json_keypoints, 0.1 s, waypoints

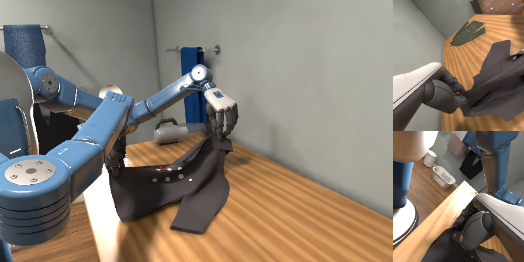R 317 283 157, 1 5 -100, -79 62 2, 3, tips 17 47 175, 28 70 178, 5 72 179, -17 70 173, -39 121 157. L 615 663 187, 7 2 -100, -79 62 -4, 0, tips 26 -53 177, 36 -77 180, 5 -73 178, -16 -65 171, -39 -72 155. Camera 932 -525 572, -32 90 -29, 94 32 -5
{"right": {"points": [315.5, 276.6, 277.1, 325.6, 275.5, 157.0, 307.7, 289.5, 157.5], "thumb": [17.4, 46.6, 175.0], "index": [27.6, 69.6, 177.7], "middle": [5.0, 71.6, 179.1], "ring": [-17.2, 69.8, 172.9], "little": [-39.4, 120.8, 156.7]}, "left": {"points": [607.0, 660.2, 306.7, 607.0, 669.1, 186.6, 622.9, 656.6, 187.4], "thumb": [25.8, -53.3, 176.7], "index": [36.1, -77.0, 180.2], "middle": [5.5, -72.9, 178.3], "ring": [-16.4, -65.4, 171.0], "little": [-39.5, -72.4, 155.3]}}

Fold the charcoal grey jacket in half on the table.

{"right": {"points": [283.2, 309.3, 237.0, 292.5, 310.1, 117.0, 276.8, 322.5, 117.5], "thumb": [24.8, 78.9, 162.8], "index": [27.6, 49.6, 168.9], "middle": [6.7, 59.1, 172.1], "ring": [-17.4, 70.2, 172.8], "little": [-39.1, 126.9, 154.7]}, "left": {"points": [566.7, 698.5, 255.7, 566.1, 710.1, 135.8, 581.6, 697.4, 136.2], "thumb": [26.3, -92.3, 159.4], "index": [27.6, -49.2, 168.1], "middle": [6.6, -61.3, 172.3], "little": [-39.4, -72.4, 155.3]}}
